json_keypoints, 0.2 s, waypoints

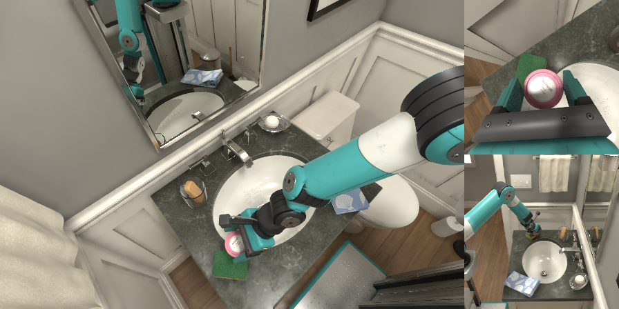R 601 357 956, 24 59 -77, 92 -39 -1, 70. Camera 485 437 1567, 46 -34 -82, -65 -76 -4
{"arm": {"points": [571.7, 285.5, 1048.3, 559.1, 374.2, 956.5, 642.2, 339.0, 955.5]}}

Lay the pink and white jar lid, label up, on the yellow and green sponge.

{"arm": {"points": [556.4, 323.9, 1043.9, 546.9, 410.4, 952.0, 621.8, 381.0, 951.8]}}
